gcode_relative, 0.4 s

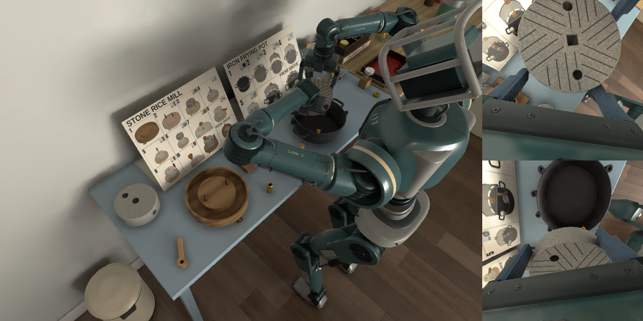R 424 -107 253, -3 4 -100, -91 -41 1, 110. L 371 7 238, 24 -53 -81, -91 -42 0, 110. Base. Camera -65 763 1032, 43 -42 -80, -69 -72 1

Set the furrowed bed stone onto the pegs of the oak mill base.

T2 G91 G1 X0.0 Y0.0 Z0.0 A0.0 B0.0 C0.0 S109.6
M100 (base) 1.8 17.6 0.0
